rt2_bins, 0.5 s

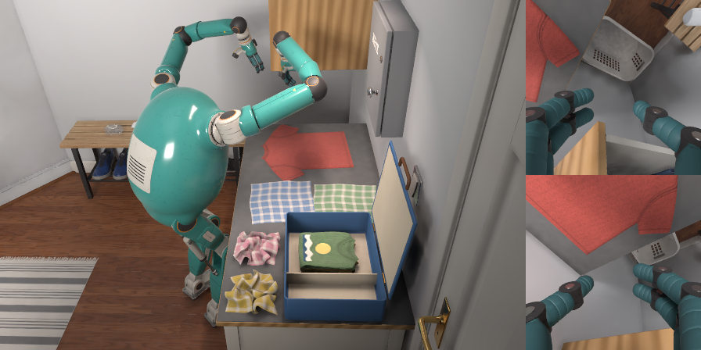R 532 -108 303, 38 0 -93, -24 97 -10, 40, tips 0 -29 145, 12 28 146, -12 28 147. L 530 162 303, 37 1 -93, 25 96 11, 40, tips 0 29 145, 12 -28 146, -12 -28 147. Base. Camera -788 -1421 1187, 52 62 -59, 75 -66 -4

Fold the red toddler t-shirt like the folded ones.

0 128 128 128 128 128 128 174 128 128 128 128 128 128 128 128 128 128 128 128 128 128 128 173 128 128 128 128 128 128 128 128 128 136 138 135
